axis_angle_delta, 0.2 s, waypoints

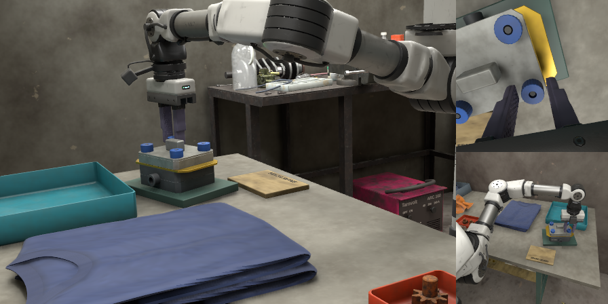R 743 -133 99, 1 -1 -100, 57 -82 1, 34. Base. Camera 696 1056 328, -5 -97 -22, -100 6 -6

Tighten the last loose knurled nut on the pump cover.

position: 0.0 0.0 0.1; rotation: 0.00 0.00 1.00 6.5
base: 0.0 0.0 0.0
